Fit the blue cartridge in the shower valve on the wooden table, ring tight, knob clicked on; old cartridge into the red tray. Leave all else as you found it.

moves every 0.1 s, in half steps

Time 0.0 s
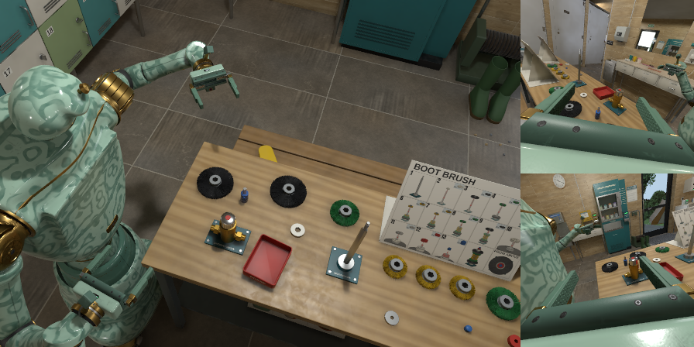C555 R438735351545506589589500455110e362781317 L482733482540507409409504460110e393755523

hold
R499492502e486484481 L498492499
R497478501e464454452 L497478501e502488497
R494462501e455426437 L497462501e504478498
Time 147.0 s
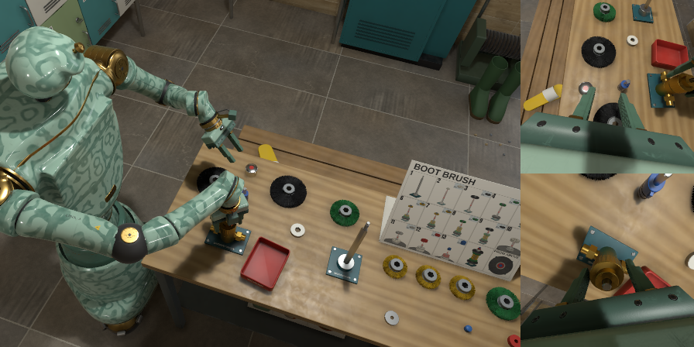C555 R493785399500600500592500538063e438719353 L497768456557577470454500411042e430764523

hold
hold
R497500501500500500460
R497500501500500500460
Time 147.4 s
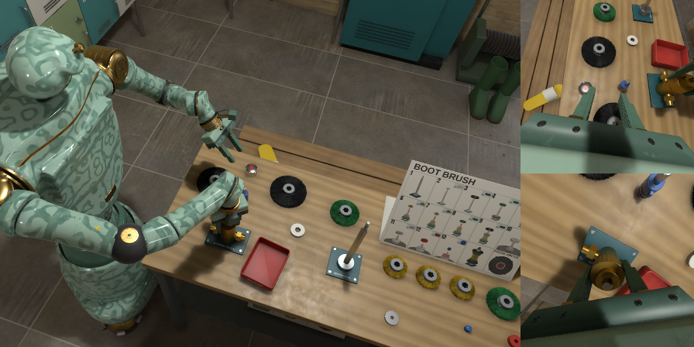C555 R493785399500600500592500538051e438719353 L497768456557577470454500411042e430764523

R500500500501500498460
R500500500501500498490
R500498500501476498490
R500498500499434497490
R502498501499406497500
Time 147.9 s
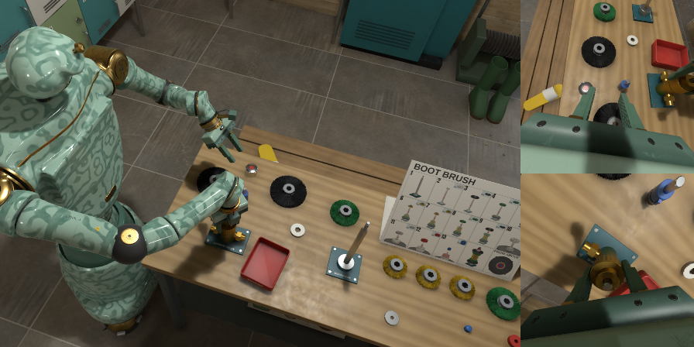C555 R493785399499600500581501558051e438720353 L497768456557577470454500411042e430764523

R502498501501396496500
R502498501502394497500
R502498501502394497500
R503498502502396497500
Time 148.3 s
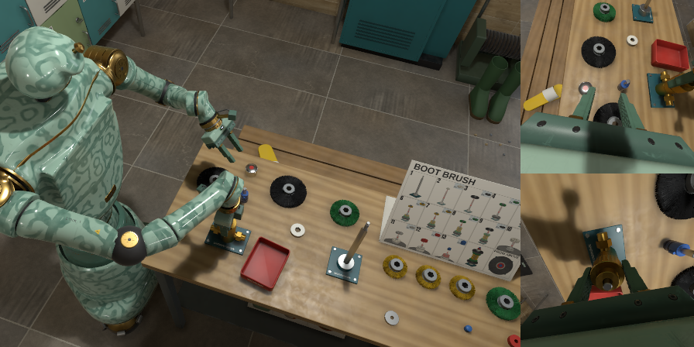C555 R493785399499600499517501598051e437723354 L497768456557577470454500411042e430764523

R503498502502394497500
R503496502502394497500
R503496502502394497500
R503496502501396498500
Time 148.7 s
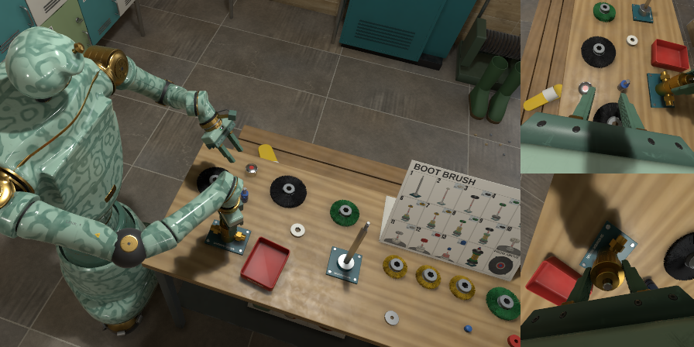C555 R492785398500600499450501587051e436726354 L497768456557577470454500411042e430764523

R503496502501396498500
R502496504501394498500
R502496504502394497500
R502496504501394496500
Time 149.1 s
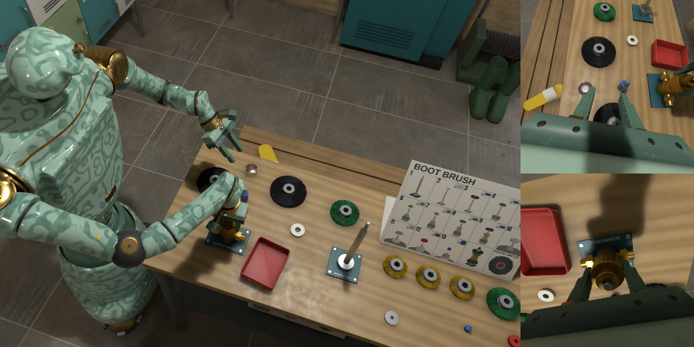C555 R493785398499600500401499517051e436728354 L497768456557577470454500411042e430764523

R502496504501394496500
R502496504501394496500
R502496504501396496500
R502496504501396496500
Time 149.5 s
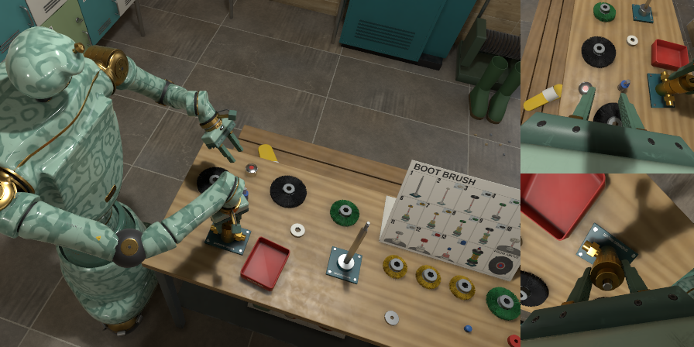C555 R493785398499600499418499442051e435730356 L497768456557577470454500411042e430764523

R502496504501394496500
R501496503502394497500
R501496503502394497500
R501496503502396497500
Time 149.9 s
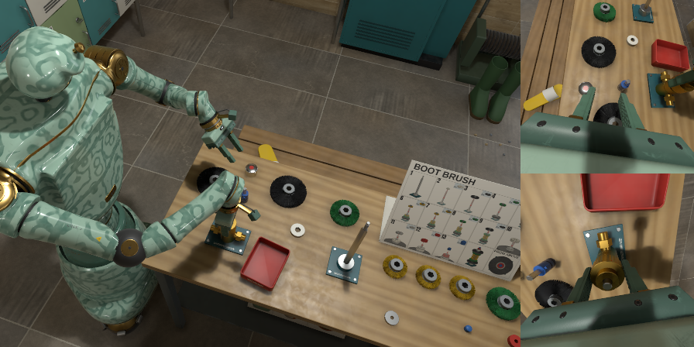C555 R493785399499600499474498403051e435732356 L497768456557577470454500411042e430764523

R502496501502394497500
R502496501501394498500
R502496501501394498500
R500496500501418498500
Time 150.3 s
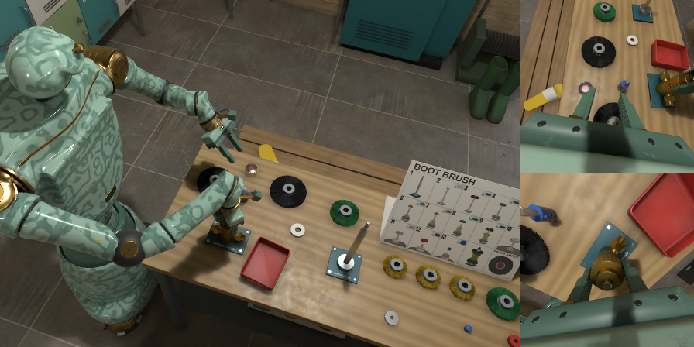C555 R493785399500600499558500419051e434733357 L497768456557577470454500411042e430764523

R501496498501460498500
hold
hold
R501496498500502500513
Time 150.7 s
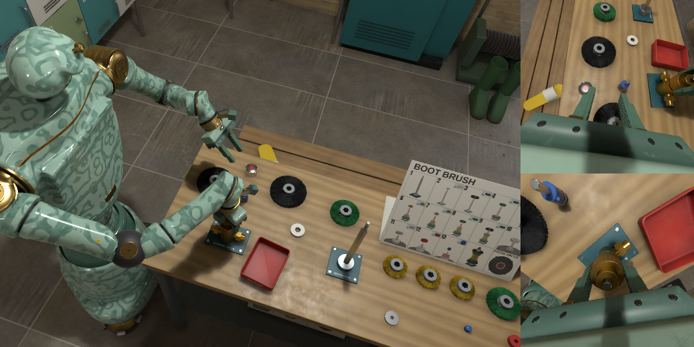C555 R493785399500600500572500431051e434734357 L497768456557577470454500411042e430764523

hold
hold
R500500500500500500500
R500498500500508500500
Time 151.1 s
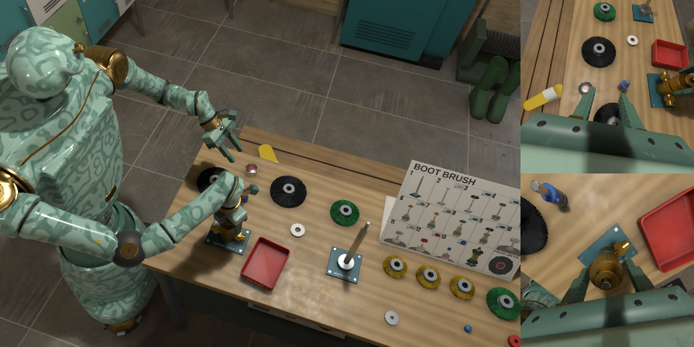C555 R493785399500600500572500430064e434734357 L497768456557577470454500411042e430764523

R500498500500544500500e503490495
R497500501502582501500
R497500501502602501500
R497500501501606503500
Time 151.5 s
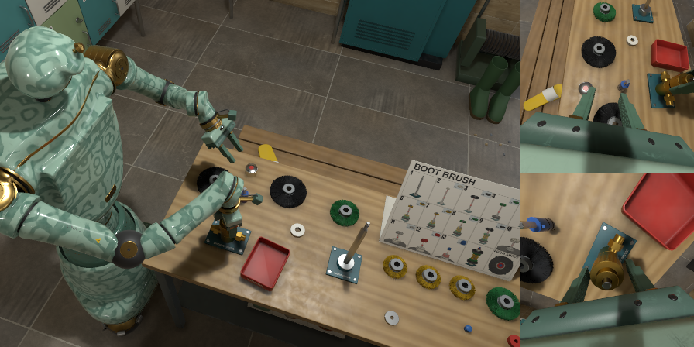C555 R493785399500600500528500404064e435732356 L497768456557577470454500411042e430764523

R500498500501606503500
R500498500501606503500
R500498500501604503500
R497500501502604501500
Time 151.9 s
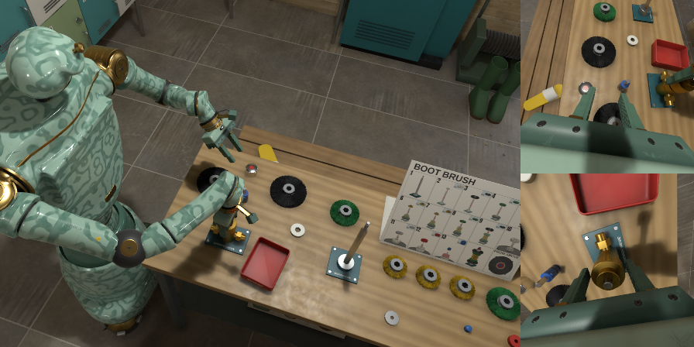C555 R493785399500600500452500412064e435730355 L497768456557577470454500411042e430764523

R497500501502606501500
R498498499501606503500
R500498500501604503500
R499500502501604503500
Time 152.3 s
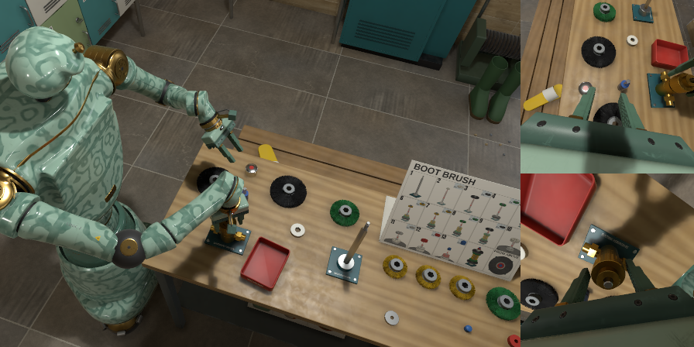C555 R493785399500600500404500472064e436729355 L497768456557577470454500411042e430764523

R497500501501606503500
R498500499501606503500
R500498500501606503500
R500498500499606502500
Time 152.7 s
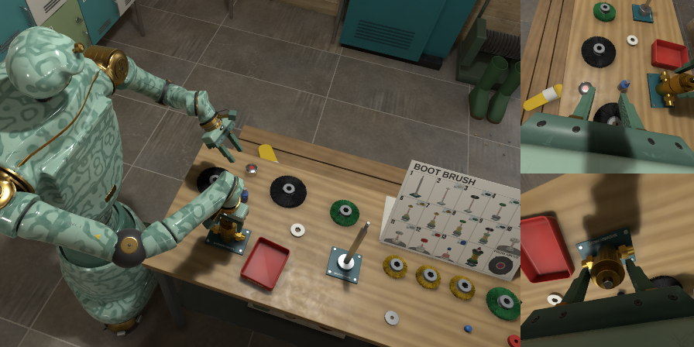C555 R493785399500600500408500539064e436727354 L497768456557577470454500411042e430764523

R497500501499604502500
R497500501502604501500
R498498499502604501500
R500498500501606503500
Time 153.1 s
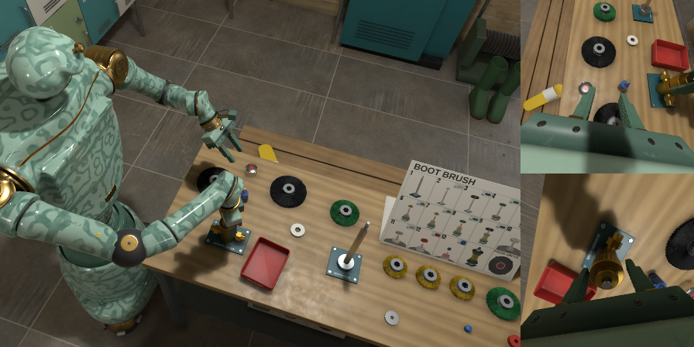C555 R493785399500600500472500596064e437725353 L497768456557577470454500411042e430764523

R499500502501606503500
R499500502502606501500
R497498501502606501500e503480495
R498498499501606503500
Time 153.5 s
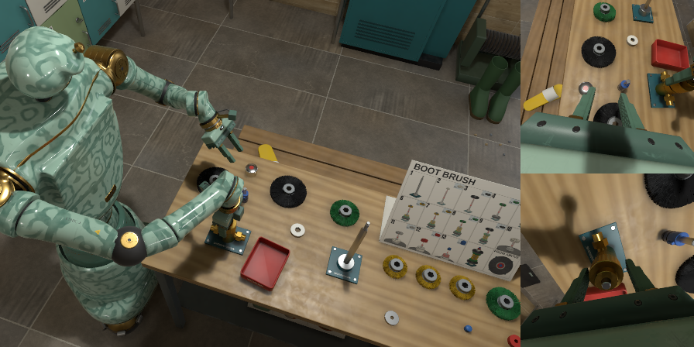C555 R493785399500600500549500587064e437722353 L497768456557577470454500411042e430764523

R498498499501604503500
R497500501501598503500
R500500500500562500500
R500500500500522500500
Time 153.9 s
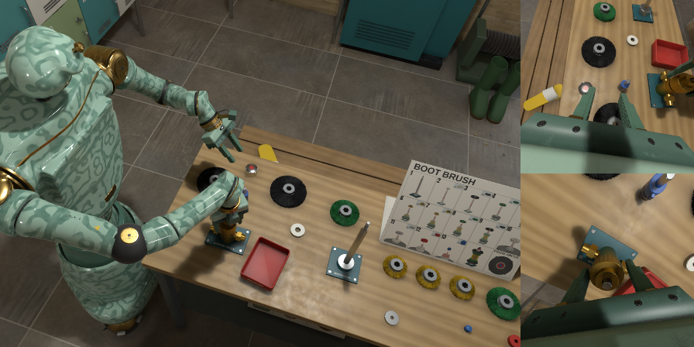C555 R493785399500600500592500540064e438719353 L497768456557577470454500411042e430764523

hold
hold
R497498501500500500460
R497498501500500500460
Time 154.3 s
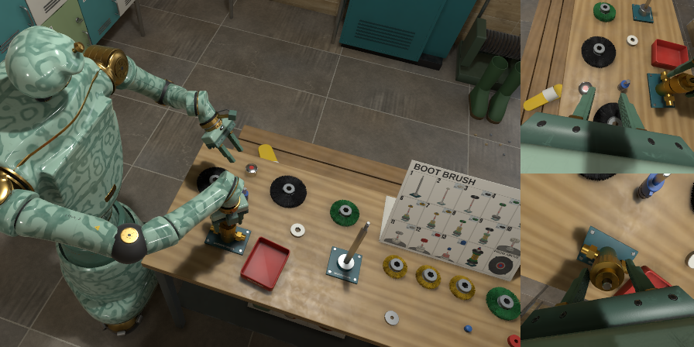C555 R493785399500600500592500538053e438719353 L497768456557577470454500411042e430764523

R500498500500500500460
R500498500500500500490
R500498500500492500490
R500498500499456497490
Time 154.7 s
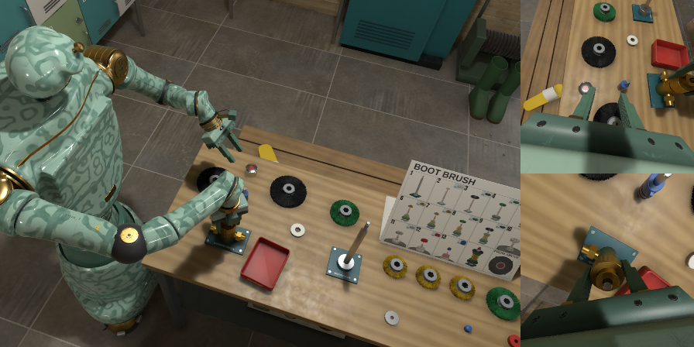C555 R493785399500600500592500539052e438719353 L497768456557577470454500411042e430764523

R500498500499416497500
R502498501499398497500
R502498501501396496500
R502498501501394496500
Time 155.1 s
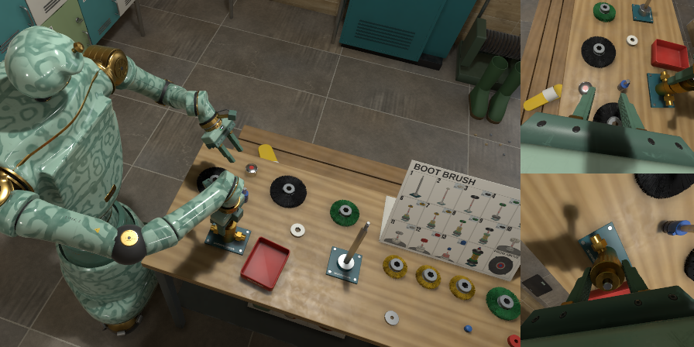C555 R493785399499600499553501585052e437722354 L497768456557577470454500411042e430764523

R503496502502396497500
R503496502502396497500
R503496502502394497500
R503496502502394497500
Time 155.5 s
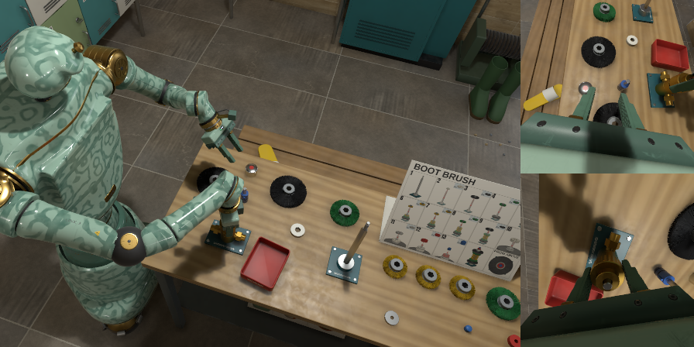C555 R492785398499600499478501598052e437724354 L497768456557577470454500411042e430764523

R505496503502396497500
R505496503502394497500
R504496505502394497500
R504496505502396497500
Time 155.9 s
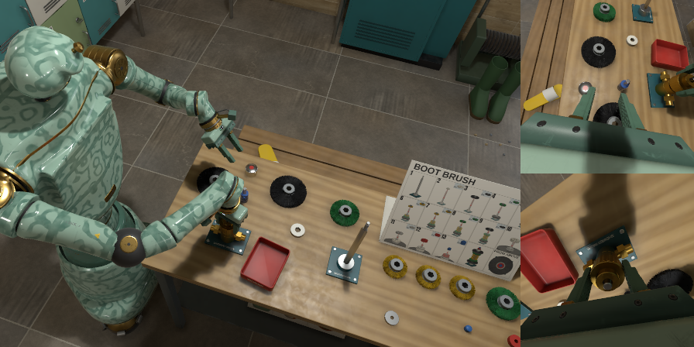C555 R492785398499600499415500553052e436727354 L497768456557577470454500411042e430764523

R504496505502394497500
R504496505502394497500
R502496504502394497500
R502496504502396497500
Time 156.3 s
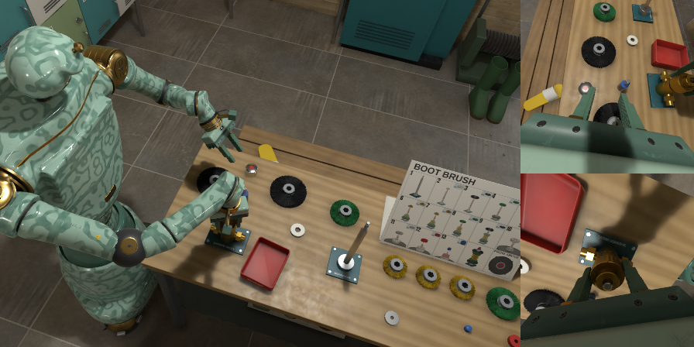C555 R493785398499600499405498468052e435729355 L497768456557577470454500411042e430764523

R502496504501396496500
R502494504502394494500
R502494504503394495500
R501494503502394497500
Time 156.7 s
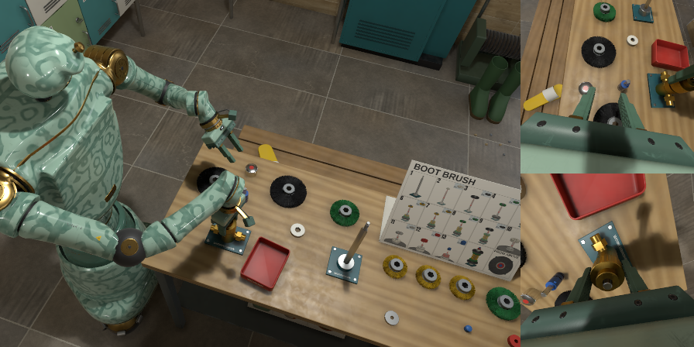C555 R493785398499600499447498415052e435731356 L497768456557577470454500411042e430764523

R501494503502394497500
R501494503502394497500
R502494501502394497500
R500494500502394497500
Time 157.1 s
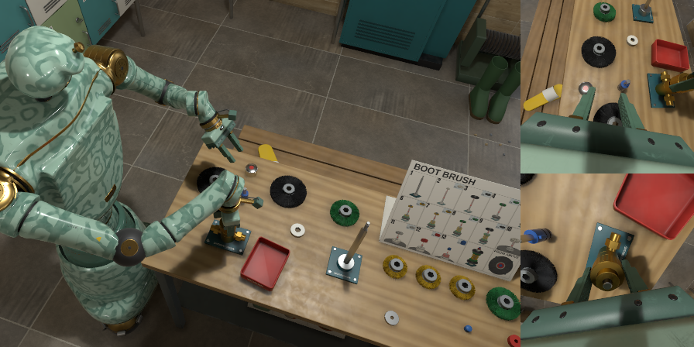C555 R493785399499600499523499403052e434732357 L497768456557577470454500411042e430764523

R500494500502402497500
R501494498501440498500
R501494498501478498500
hold
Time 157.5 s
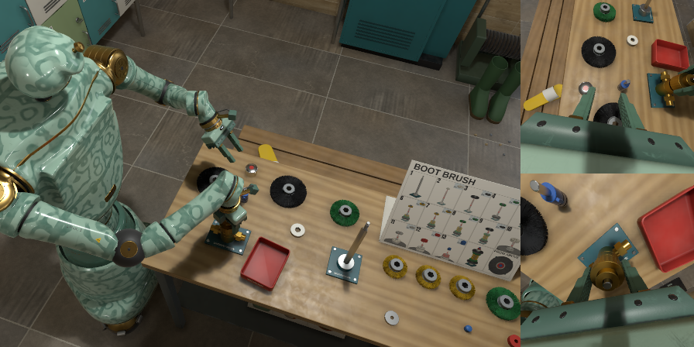C555 R493785399500600499571500430052e434733357 L497768456557577470454500411042e430764523

hold
R501494498500500500512
hold
hold
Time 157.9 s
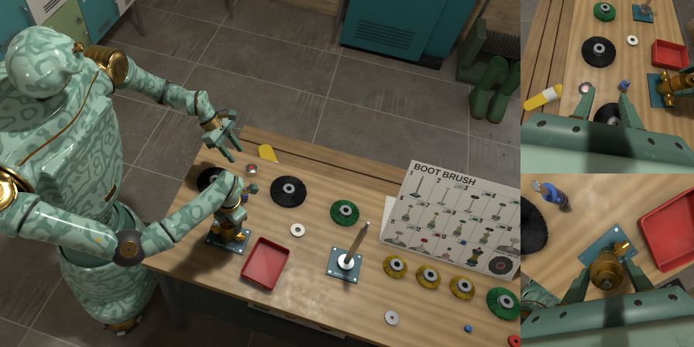C555 R493784399500600500572500431064e434733357 L497768456557577470454500411042e430764523

hold
R498502499500508500500
R498500499502544501500
R497500501502584501500
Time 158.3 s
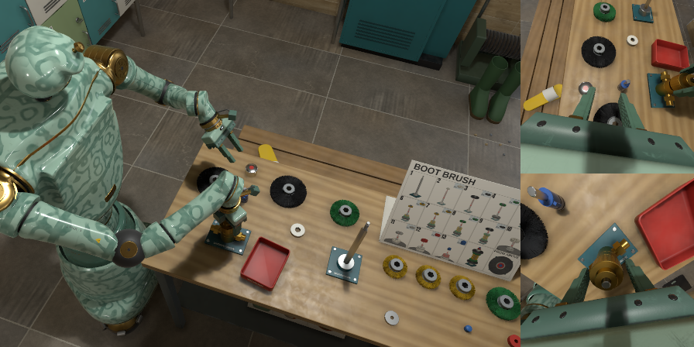C555 R493784399500600500562500422064e434733357 L497768456557577470454500411042e430764523

R499500502501602503500
R500500500501606503500e506488494
R500498500501606503500
R498498499502604501500
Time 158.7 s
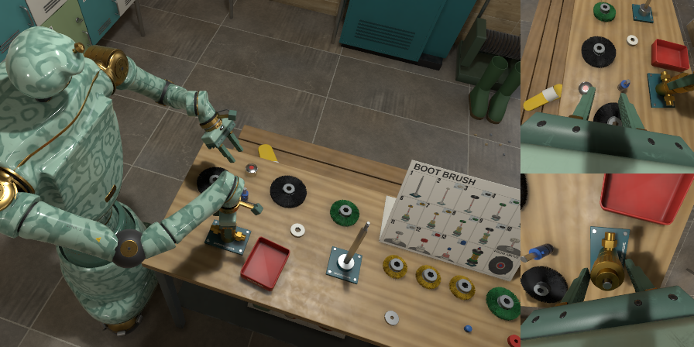C555 R493785399500600500489500401064e435731356 L497768456557577470454500411042e430765523

R497498501500604500500
R497500501501604503500
R499500502501606503500
R499498502501606503500
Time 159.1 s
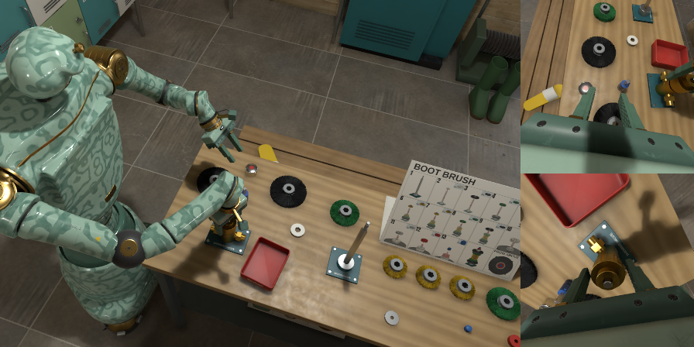C555 R493785399500600500422500437064e435730355 L497768456557577470454500411042e430764523

R500498500501606503500
R498500499501604503500
R497500501502604501500
R499498502502606501500
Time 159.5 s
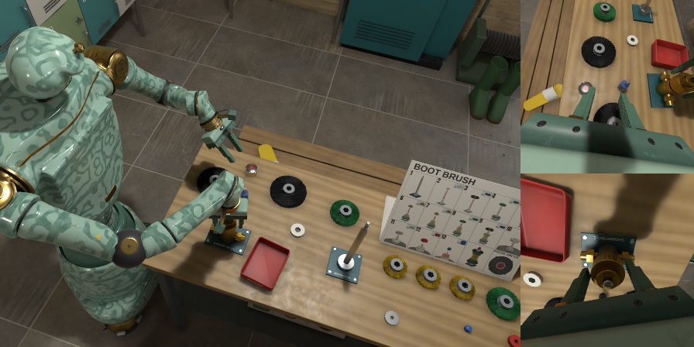C555 R493785399500600500401500510064e436728354 L497768456557577470454500411042e430764523

R500498500501606503500
R498500499501604503500
R497500501501604503500
R498498499501606503500
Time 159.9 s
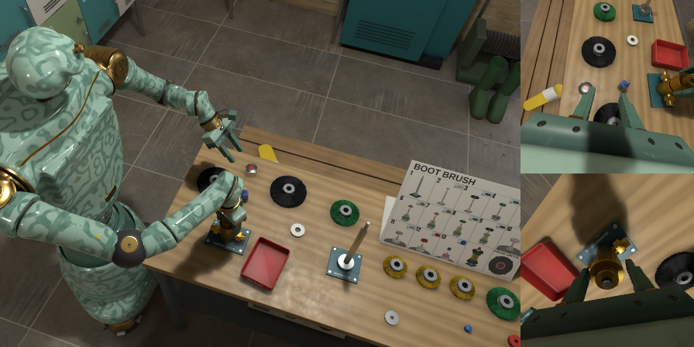C555 R493785399500600500437500578064e436726354 L497768456557577470454500411042e430764523

R500498500501606503500
R499500502501604503500
R497500501501604503500
R498498499499606502500
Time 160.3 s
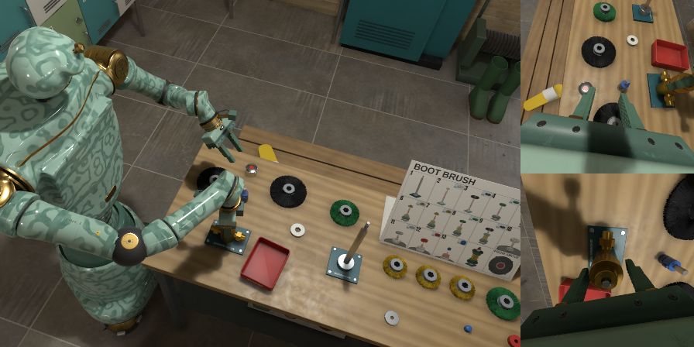C555 R493785399500600500511500599064e437723353 L497768456557577470454500411042e430764523

R500498500500606500500
R499500502502604501500
R497500501502604501500
R498500499501598503500e503480499
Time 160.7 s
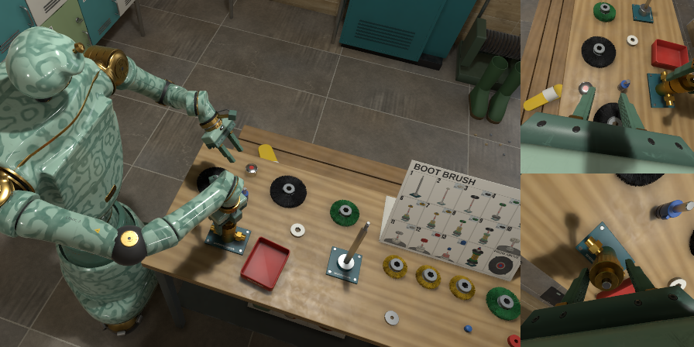C555 R493785399500600500578500563064e438721353 L497768456557577470454500411042e430764523

R500498500501562503500
R499496502500522500460
R497500501500504500460
R498500499500500500460
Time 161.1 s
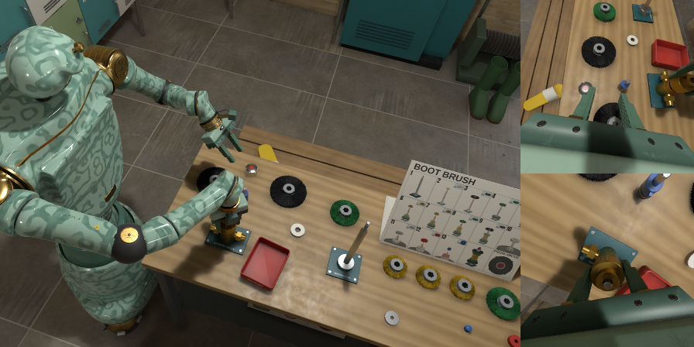C555 R493784399500600500592500538052e438718353 L497768456557577470454500411042e430764523

R500500500500498500490
R500500500500492500490
R501500498501456498490
R501498498499416497500
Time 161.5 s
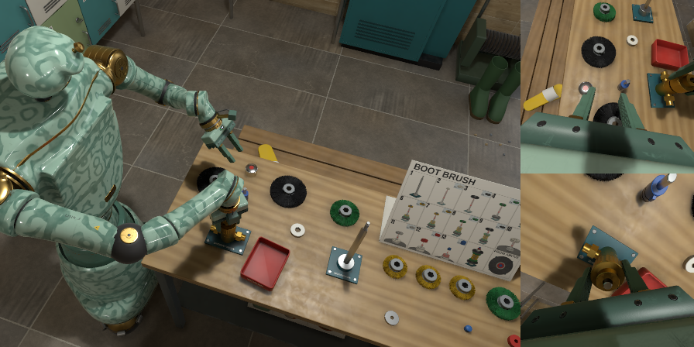C555 R493784399500600500586500550052e438719353 L497768456557577470454500411042e430764523

R503498499499398497500
R503498499501394496500
R504498501501394496500
R504498501501394496500
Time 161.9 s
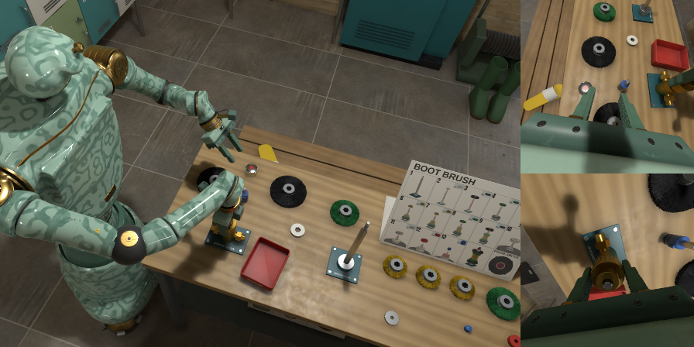C555 R492784399499600499527501596052e437722354 L497768456557577470454500411042e430764523

R504498501502394497500
R506498502503394495500
R505498503503392495500
R505498503502394497500
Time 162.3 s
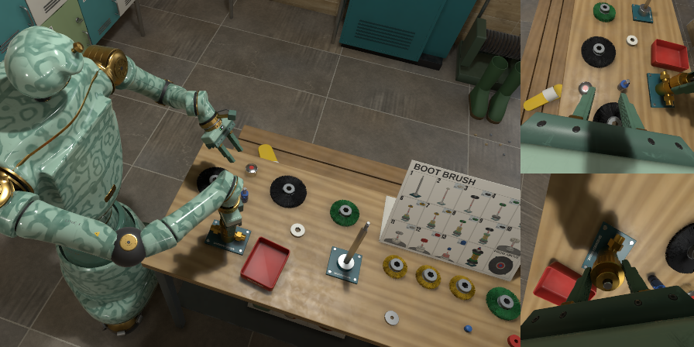C555 R492784398500600499451501587052e437725354 L497768456557577470454500411042e430764523

R505496503502394497500
R504496505502394497500
R504496505502394497500
R504496505502394497500
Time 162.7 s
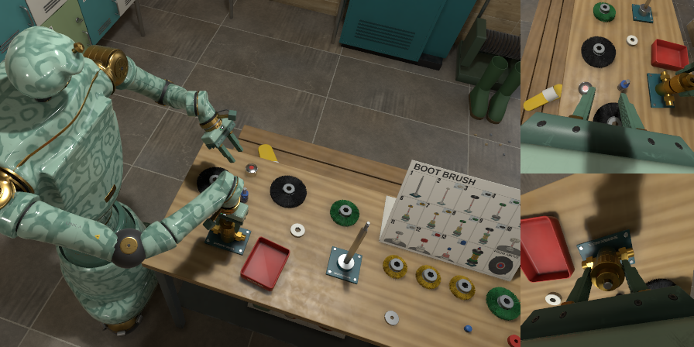C555 R493785398499600499404500527052e436727354 L497768456557577470454500411042e430764523

R504496505502394497500
R503496507501394496500
R503496507501392496500
R501496506501392496500
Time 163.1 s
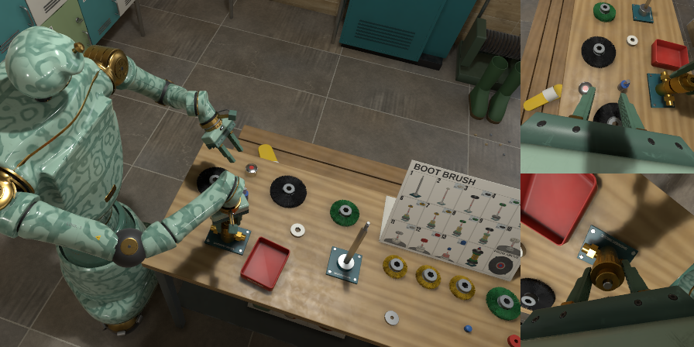C555 R493785398499600499408498460052e435729356 L497768456557577470454500411042e430764523

R501496506503394495500
R501496506503394495500
R499494504503394495500
R501492503503394495500
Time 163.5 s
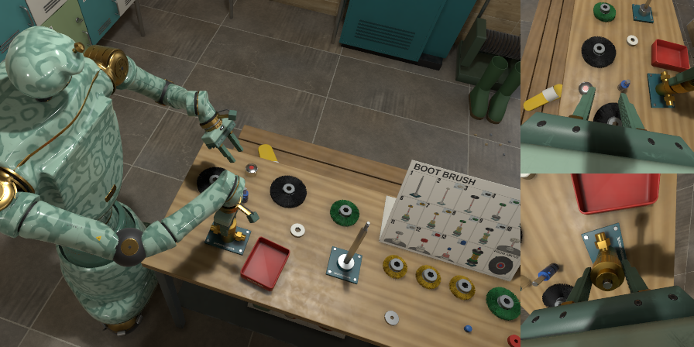C555 R493784399499600499473498404052e435731356 L497768456557577470454500411042e430764523

R501490503502394497500
R499486502502394497500
R500484500502394497500
R498488499501402498500
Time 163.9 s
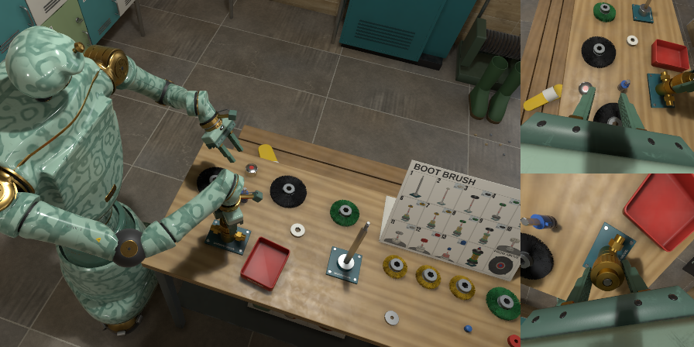C555 R493783399500600500550500414052e435732356 L497768456557577470454500411042e430764523

R498498499500440500500
hold
hold
R500498500500500500500
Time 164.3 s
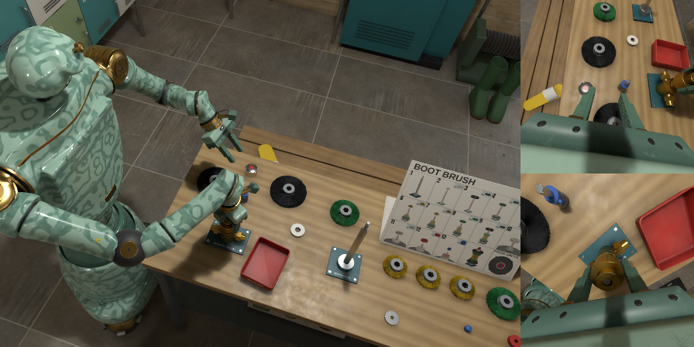C555 R493782399500600500571500430052e434732357 L497768456557577470454500411042e430764523

hold
hold
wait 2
R497498501
R496498502
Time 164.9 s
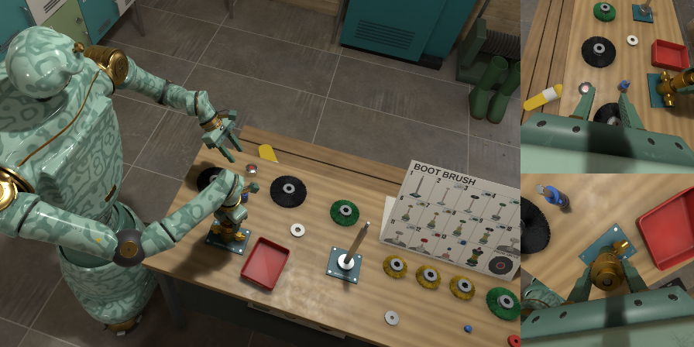C555 R493782399500600500571500430052e434732357 L497768456557577470454500411042e430764523

R497498501
hold
R498498499
hold
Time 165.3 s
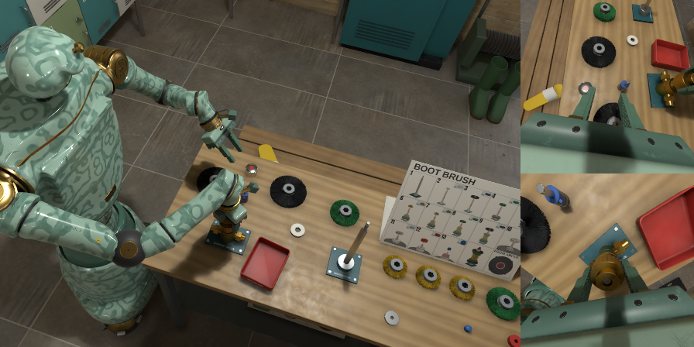C555 R493782399500600500571500430052e434732357 L497768456557577470454500411042e430764523

R498486499
R498462499
R500446500
R499440502500498500500
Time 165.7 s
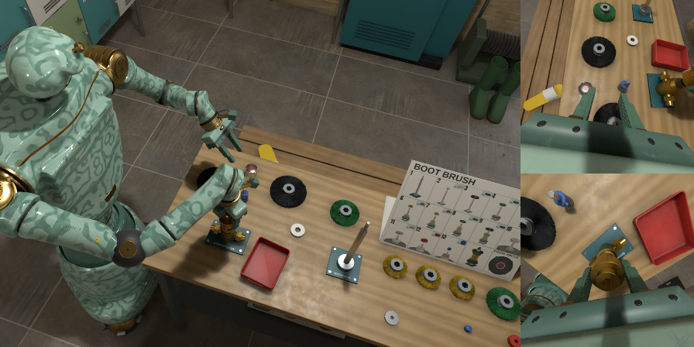C555 R493774399500600500571500430052e435729355 L497768456557577470454500411042e430764523

R497454501
hold
R500494500
hold
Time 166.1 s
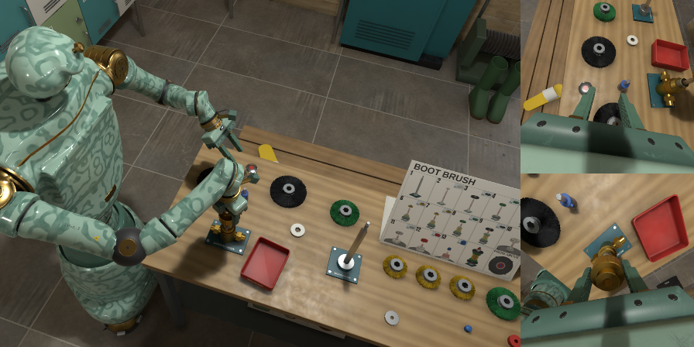C555 R493770399500600500572500430052e436726355 L497768456557577470454500411042e430764523

hold
R472494470497502486500 L490496457500506500500
R446490437497504472500 L484496412498514499500e531520439
R433490420498502467500 L478494389499516497500e534524419
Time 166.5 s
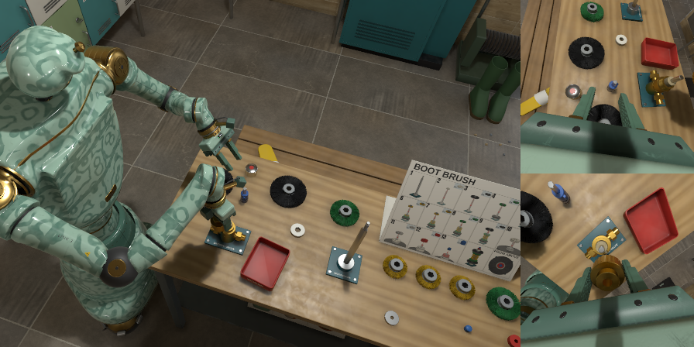C555 R486769391514599499570489429052e432729343 L495768445555576466448500415042e433766517

R432490421497502469500 L476494391501516498500e531520417
R434488430497502469500 L481496399500518500500e528512418
R434486430497502469500 L479496397500518500500e524508420
R434486425497504469500 L478496396500518500500e521506421
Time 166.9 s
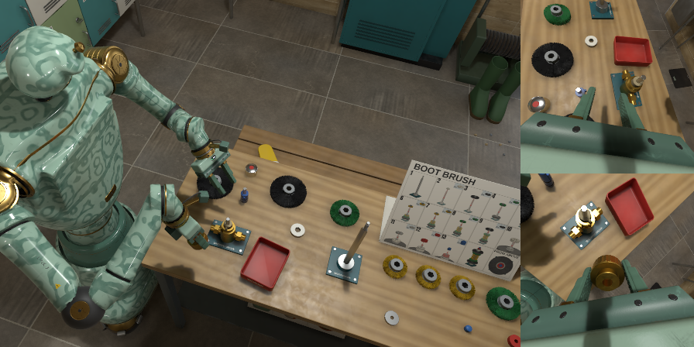C555 R474767377534594497566473429052e416734321 L491767425551576461439500421042e439769499

R435486424497504469500e401508418 L479498397500516500500e518502423
R434488425498502467500 L491508405500514500500e514498435
R439486433498502470500 L502520417497512501500e512494450
R460490459498502482500 L515534441
